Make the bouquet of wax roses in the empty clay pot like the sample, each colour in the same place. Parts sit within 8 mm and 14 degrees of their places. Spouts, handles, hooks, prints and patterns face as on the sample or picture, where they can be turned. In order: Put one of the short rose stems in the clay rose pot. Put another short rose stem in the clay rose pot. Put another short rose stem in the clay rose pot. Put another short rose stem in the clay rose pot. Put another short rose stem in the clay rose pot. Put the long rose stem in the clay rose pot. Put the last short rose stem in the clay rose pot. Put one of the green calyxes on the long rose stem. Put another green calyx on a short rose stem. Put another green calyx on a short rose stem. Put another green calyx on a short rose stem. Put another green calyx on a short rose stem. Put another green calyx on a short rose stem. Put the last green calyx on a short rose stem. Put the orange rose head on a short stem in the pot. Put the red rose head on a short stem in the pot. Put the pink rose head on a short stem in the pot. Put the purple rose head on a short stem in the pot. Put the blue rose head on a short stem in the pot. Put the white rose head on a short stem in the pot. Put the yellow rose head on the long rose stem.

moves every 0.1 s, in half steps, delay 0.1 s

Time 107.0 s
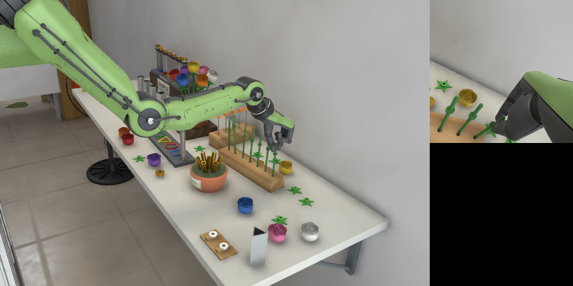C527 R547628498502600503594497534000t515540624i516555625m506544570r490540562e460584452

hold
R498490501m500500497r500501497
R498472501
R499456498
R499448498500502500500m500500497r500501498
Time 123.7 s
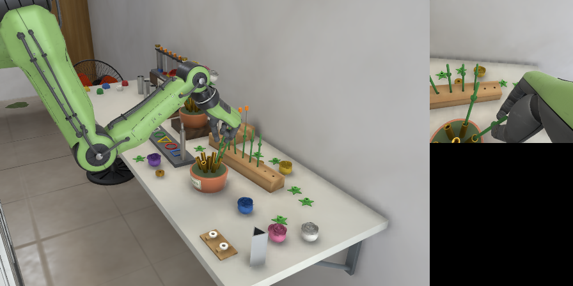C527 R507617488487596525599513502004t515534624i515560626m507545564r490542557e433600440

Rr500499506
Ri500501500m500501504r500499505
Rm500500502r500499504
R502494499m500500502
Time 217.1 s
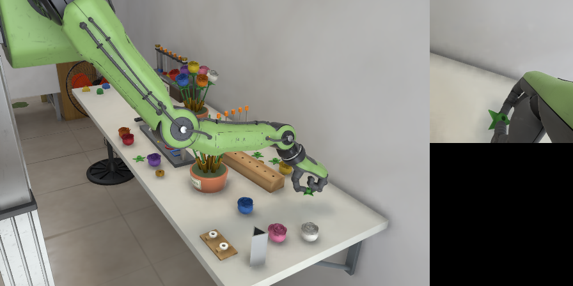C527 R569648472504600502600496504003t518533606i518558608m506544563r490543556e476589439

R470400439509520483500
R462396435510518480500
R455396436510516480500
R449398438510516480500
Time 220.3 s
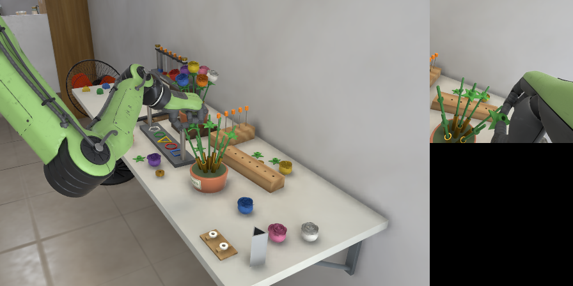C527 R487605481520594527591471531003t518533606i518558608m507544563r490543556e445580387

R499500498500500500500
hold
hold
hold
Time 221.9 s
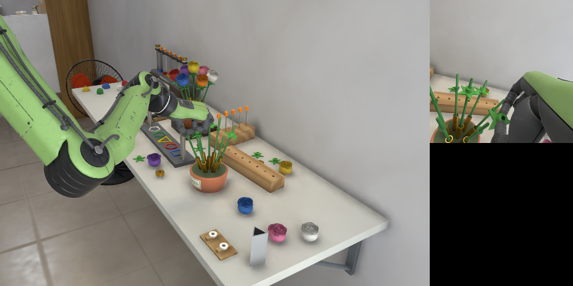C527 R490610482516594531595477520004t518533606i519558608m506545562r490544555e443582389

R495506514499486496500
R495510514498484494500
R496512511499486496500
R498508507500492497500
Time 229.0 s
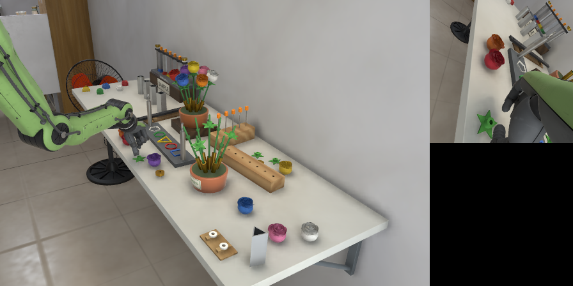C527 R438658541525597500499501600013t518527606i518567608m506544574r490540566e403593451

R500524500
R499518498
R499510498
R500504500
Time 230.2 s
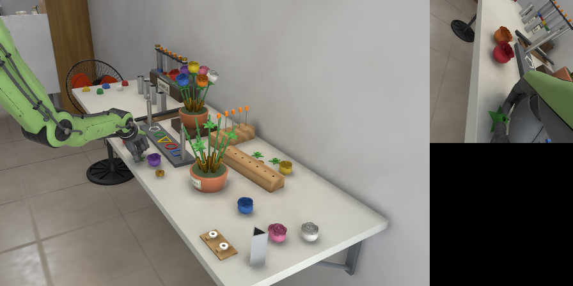C527 R438664541526597500499500600005t517532607i519559608m506544574r490540566e404592453

Rt500502498i500499498m500500498r500500499
Rt501504497i500497497m500500497r500500497
Rt501505497i501496498
Rt501505499i501495499m500500497r500500497
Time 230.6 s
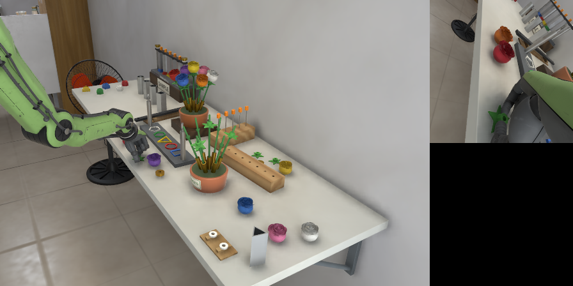C527 R438664541526597500499501600004t518533605i518559606m507544572r490540564e404592453

Ri501494499m500500497r500500497
Rt500505498m500500497
Ri501494498m500500497r500500497
Rt500506497m500500497r500501497
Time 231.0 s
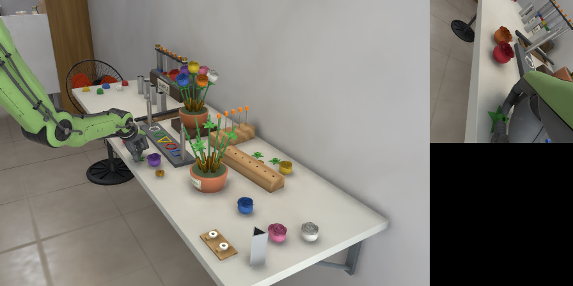C527 R438664541526597500499500600003t518533606i519559607m507544568r490540560e404592453

R500498500
R500480500m500500497r500501497
R502454503498500501500
R516426508492502503500
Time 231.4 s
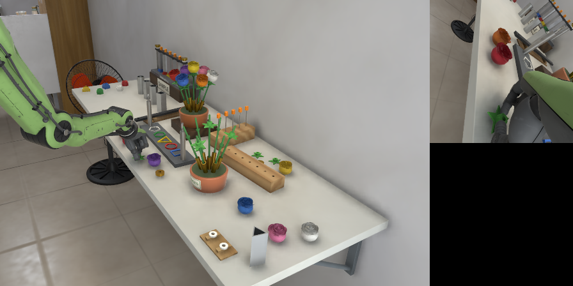C527 R438659541525597499499501600003t518533606i519559608m507544565r490542557e403593452

R533408510488502504500m500501498r500501499
R551398503484502499500
R561400493485500497500
R569402482487500493500
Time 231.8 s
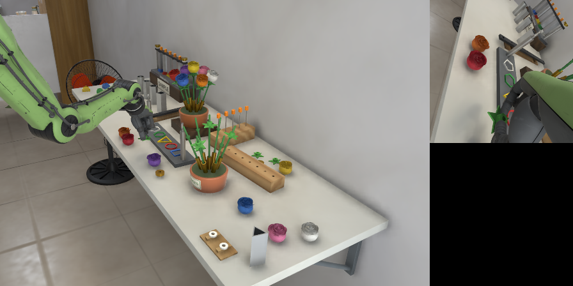C527 R447639542525596490501511599004t518533606i519559608m507545563r490543556e409590456

R575408472489500489500
R576414464489500486500
R579420459488500484500
R584428452488502484500
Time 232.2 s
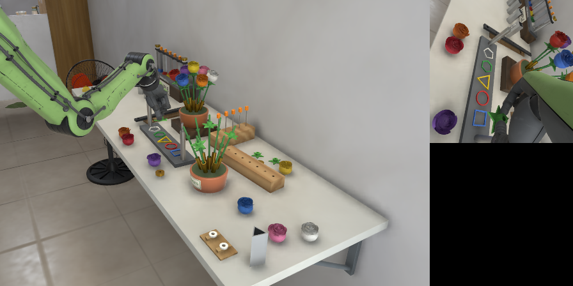C527 R464619534535592482502519598004t518533606i519559608m507545563r490543556e419587456

R587440450488504484500
R586454451487506487500
R578470454489508489500
R560490463492508493500
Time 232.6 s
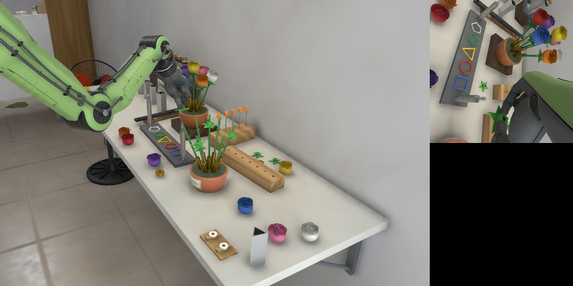C527 R480610525542587473507526596004t518533606i519559608m507545563r490543556e428584454

R540504474496508495500
R522508486
R508504494
hold
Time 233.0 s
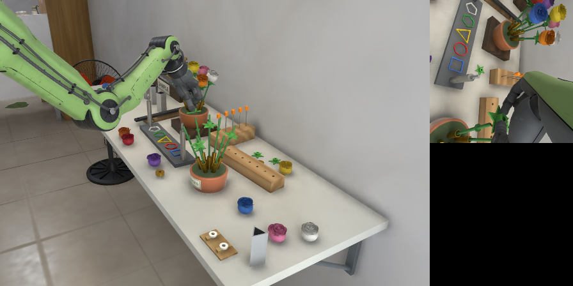C527 R488610520543585469513528595004t518533606i519559608m507545563r490543556e433582452

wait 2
R500504497502502499500
R501506494503502498500t502505498i501493497
R501508494503502498500
R501508494504504499500
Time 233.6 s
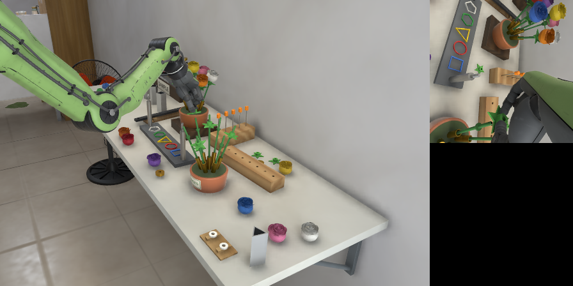C527 R488611519544585470514527595004t518533606i519559608m507545563r490543556e433583450

R502510496
R502510496502502499500
R502510496
R502508496
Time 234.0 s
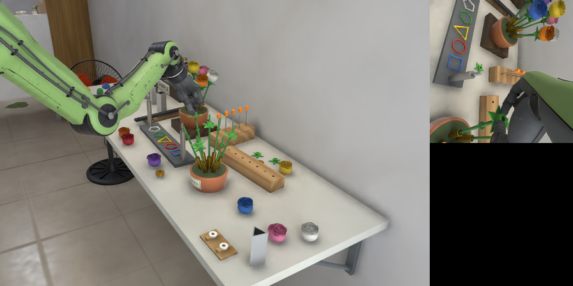C527 R488613519544585471516525596004t519533607i519558608m507545563r490543556e433584448

R502510496
R503510498
R503510498
R502510496
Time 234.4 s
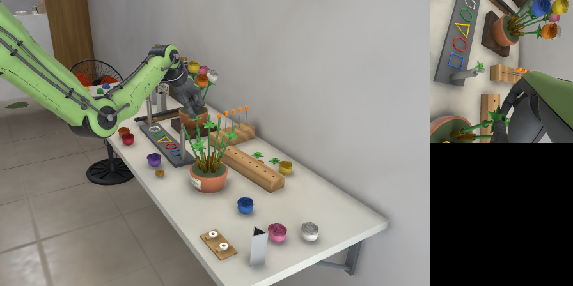C527 R489615518544585471516525596004t519533607i519558608m507545563r490543556e433585447

R502510496502502499500
R502510496
R500510497
R500510497
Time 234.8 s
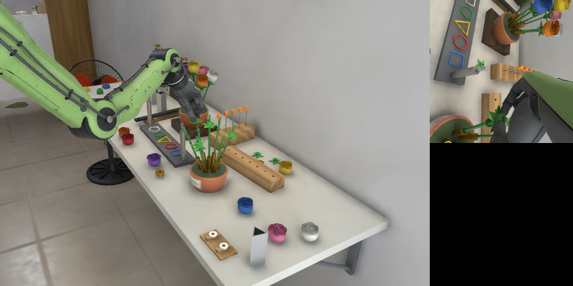C527 R489617517544585471517524596004t519533607i519558608m507545563r490543556e432585446

R503510498
R503510498
R502508496
R502508496500502500500
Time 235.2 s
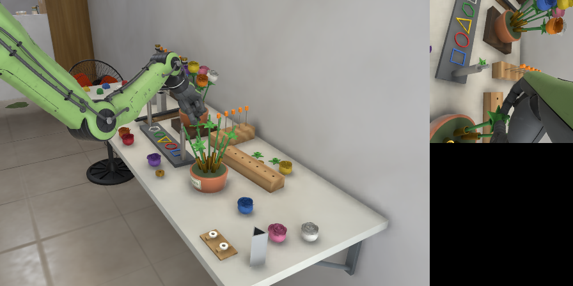C527 R490619517544585471517524596004t519533607i519558608m507545563r490543556e432586446

R502510496
R502510496
R502506499
hold
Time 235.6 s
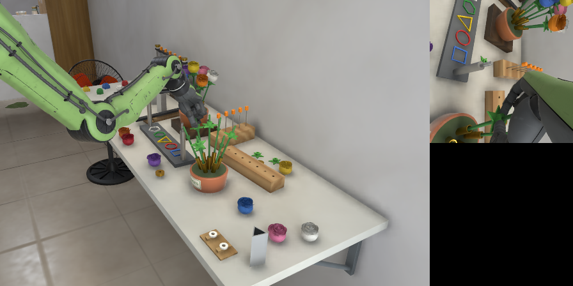C527 R490621516544585471518524595004t519533607i519558608m507545563r490543556e432586445

R500504500
hold
hold
hold
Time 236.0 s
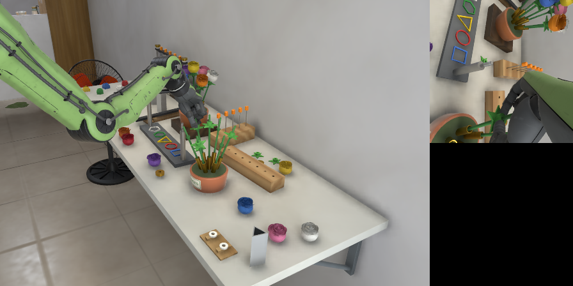C527 R490621516544585471518524595004t519533607i519558608m507545562r490543556e432586445

Rt499503499i500496498
Rt500501500i500499500
Rt500499500i500501500
Rt500497501i500503500
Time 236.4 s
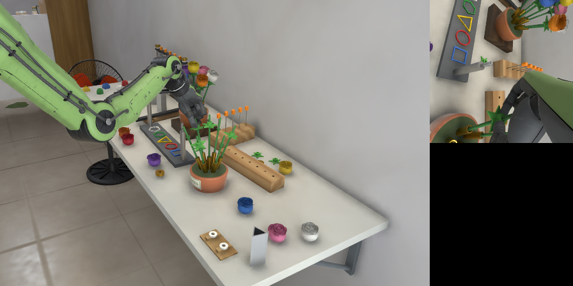C527 R490621516544585471518524595005t519532607i519558608m507545562r490543556e432586445

Rt500496501i500504500
Rt499494501i499507500m500500502r500499502
Rt499496500m500501505r500499505
Rt498497499m500499507r500499505
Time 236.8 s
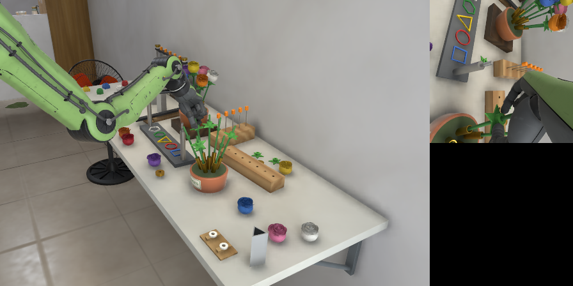C527 R491621516544585471518524595014t519526608i518565608m506546564r490542558e432586445

Rt499501499m500498511r500499506
Rt499502499m500499509r500499505
Rm499500507r500499504
Rm499500507r500499503
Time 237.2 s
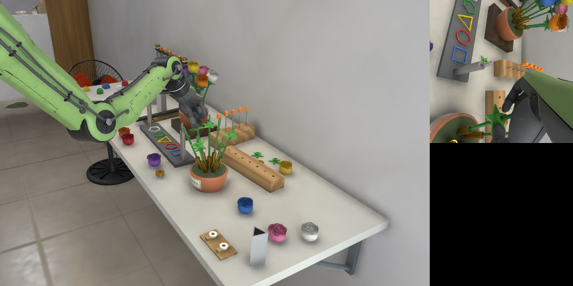C527 R490621516544585470518524595013t517527607i518566608m506544575r490540564e432586445

hold
Rr500500501
hold
Rm500501500
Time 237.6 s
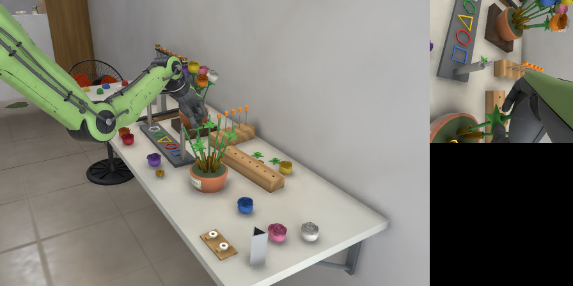C527 R490621516544585470518524595012t517528607i518567608m506544580r490540566e432586445

R498492501m501501499
R495474506500498500500
R491454512t500499500m501499497
R489442511m500499496
R490436497503506500500
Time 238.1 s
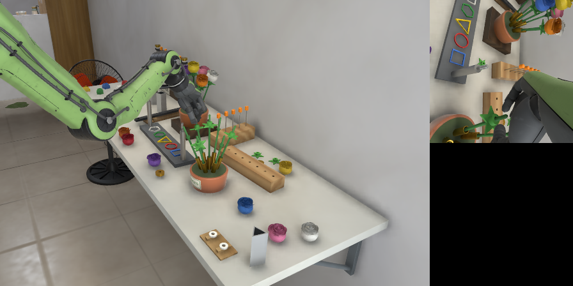C527 R489615517544585471517524596013t517528607i518567608m507544578r490540566e433585447

R495430461509520498500
R501432423514532495500m500500499
R504442398521536488500
R505454387525536483500
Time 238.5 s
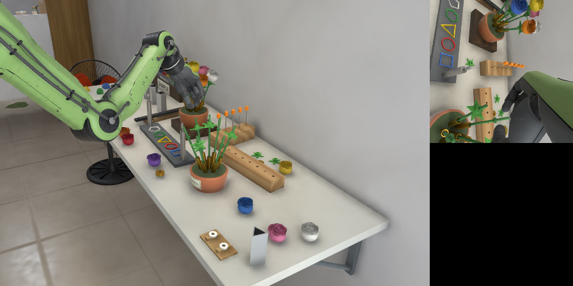C527 R488600507542586471533515593013t517527607i518567608m506544575r490540566e437587435

R506462381522530480500
R505464382517524476500
R500464383510520477500
R495462390507516479500
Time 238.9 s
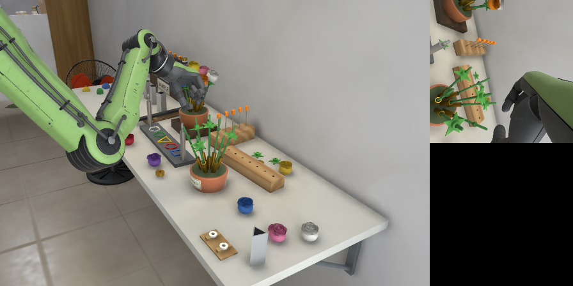C527 R489593485548584475551496586013t517527607i518567608m506544574r490540566e443586413

R488460403502514483500
R481462421500512487500
R478470449501508492500
R479480470501504494500
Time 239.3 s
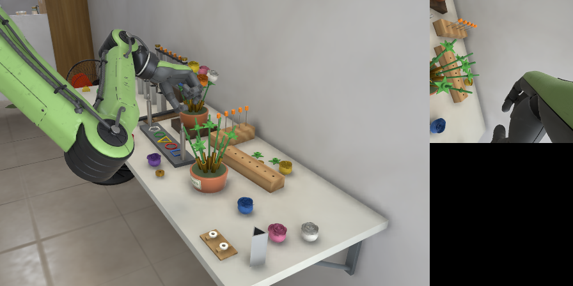C527 R487585464556578473558486580013t517527607i518567608m506544574r490540566e453572388

R490490487
hold
hold
hold
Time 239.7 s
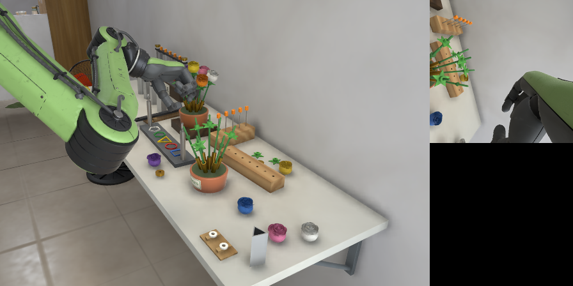C527 R485582460558577472559484579013t517527607i518567608m506544574r490540566e456567384

B501500500
B505500503
B512500506
B520500511
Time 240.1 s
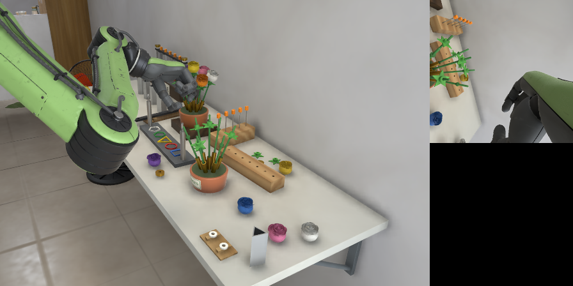C527 R485582461558577472559484579013t517527607i518567608m506544574r490540566e456567385

B528500515
B535501519
B541501522
B547501524
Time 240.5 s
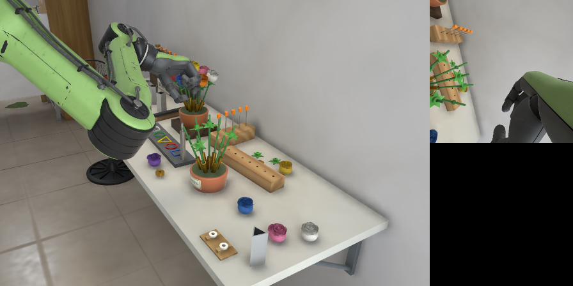C527 R488582481559577475555484582013t517527607i518567608m506544574r490540566e464567406

B552501526
B557502529
B561502532
R499500506 B565502533
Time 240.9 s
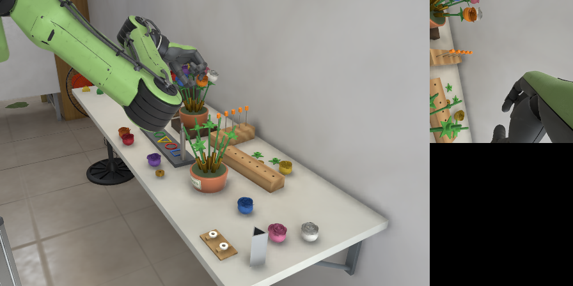C527 R491582513561577480548484586013t517527607i518567608m506544574r490540566e474567439

R498500504 B568502534
B571502536
B572502537
B572503537
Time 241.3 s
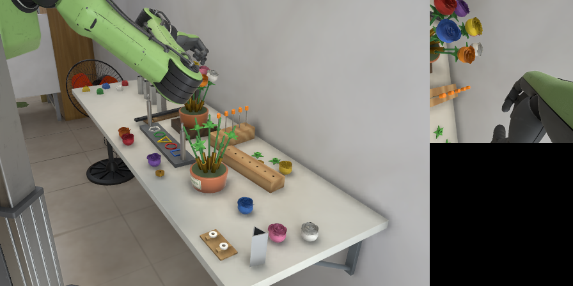C527 R492582550562577486540484590013t517527607i518567608m506544574r490540566e480567470

B572503537
B572502536
B570502534
B567502535
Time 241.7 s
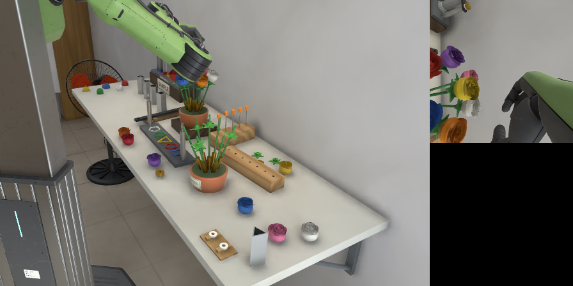C527 R487582600564577494528484595013t517527607i518567608m506544574r490540566e486567524

B564502533
B560502531
B556502529
B551502526
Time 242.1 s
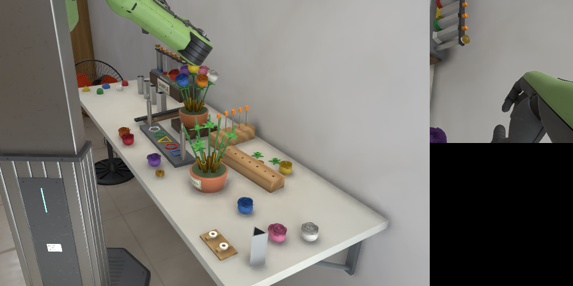C527 R479582639564577500519484597013t517527607i518567608m506544574r490540566e485567561

B545501522
B538501518
R501498494 B532501516
B525501513
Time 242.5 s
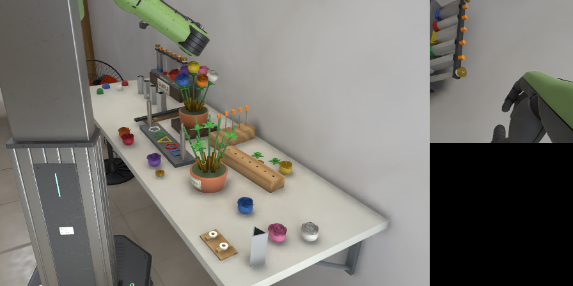C527 R472582662564577504513485598013t517527607i518567608m506544574r490540566e483567580

R499498496 B518501508
B511501504
B504501500
B500501493
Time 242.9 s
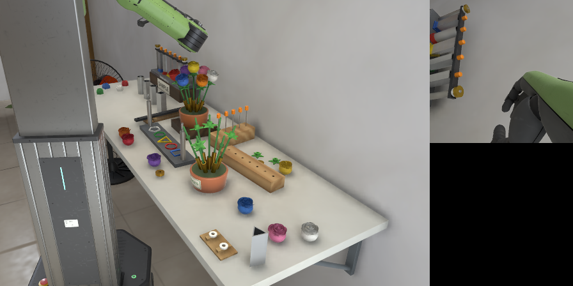C527 R468582673564577506510484598013t517527607i518567608m506544574r490540566e482567592

B499501483
B500501472
B500501460
R503502500 B500501450
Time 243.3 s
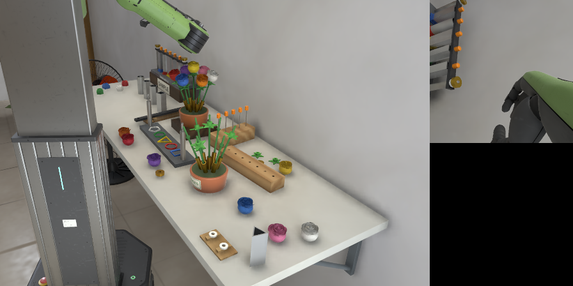C527 R475582666564577502516484597013t517527607i518567608m506544574r490540566e484567583

B500501441
B500501434
B500501428
R499498498 B501501424
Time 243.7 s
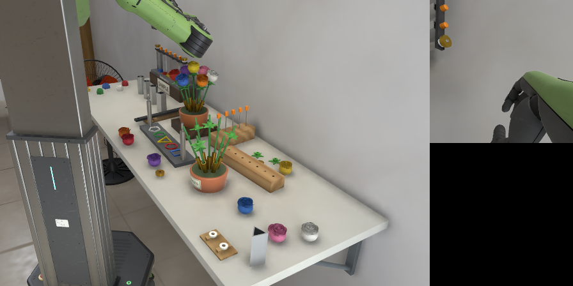C527 R492582645564577490534484593013t517527607i518567608m506544574r490540566e486566560

B501501421
B501501420
B500501422
B500501425
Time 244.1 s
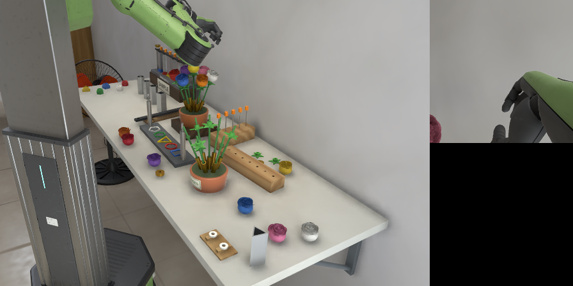C527 R507582619560577477552484584013t517527607i518567608m506544574r490540566e484566540

B501501429
B501501435
R500500503500500500500 B501501442
B501501451
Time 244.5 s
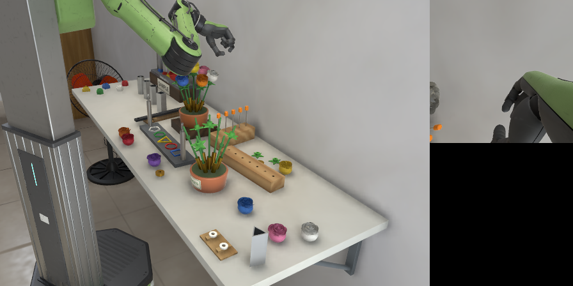C527 R515582588554577465569484571013t517527607i518567608m506544574r490540566e477566517

B501501462
B500501472
R500498503 B500501483
hold
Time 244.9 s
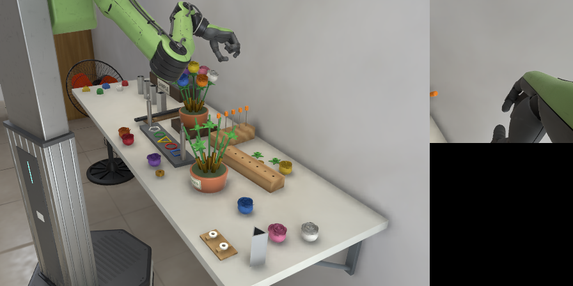C527 R518582571549577459577484562013t517527607i518567608m506544574r490540566e470566504

R501500504
hold
hold
hold
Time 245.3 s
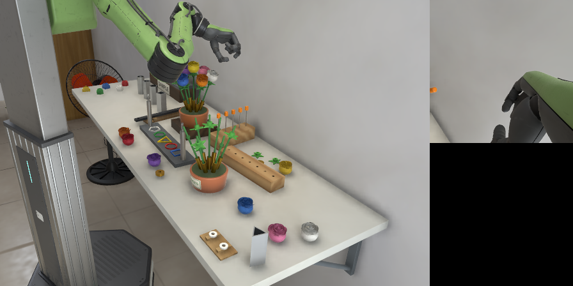C527 R518582570549577458578484561013t517527607i518567608m506544574r490540566e470567504

R519512495504508502500 B500500500
R539528492506516505500
R558552483509526508500
R566572471510536513500
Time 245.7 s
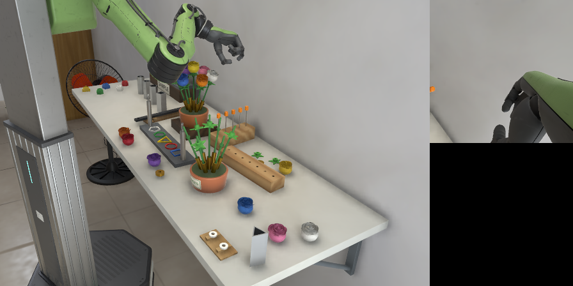C527 R522585569545578457581484556013t517527607i518567608m506544574r490540566e469568505

R562586456511544514500
R553592448511548514500
R549596442513550513500
R546598442513550510500
